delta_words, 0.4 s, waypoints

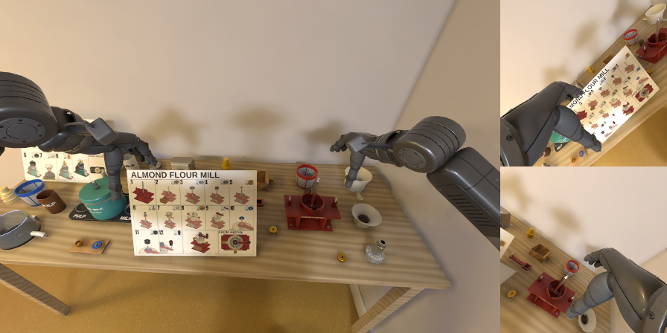R 243 342 429, -12 96 25, -5 -25 97, 96, tips 15 -12 123, 21 106 124, 4 106 125, -13 107 122, -28 104 102. L -254 302 340, 0 100 0, -24 0 -97, 96, tips 15 12 123, 21 -106 124, 4 -106 125, -13 -107 122, -28 -104 102. Base. Camera 691, 0 63 78, 100 0 0

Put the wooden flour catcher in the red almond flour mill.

R left 29 down 2 near 20 tipnear 13 ccw 4 tipleft 4t500500500i500500500m500500500r500500500l500500500 L right 0
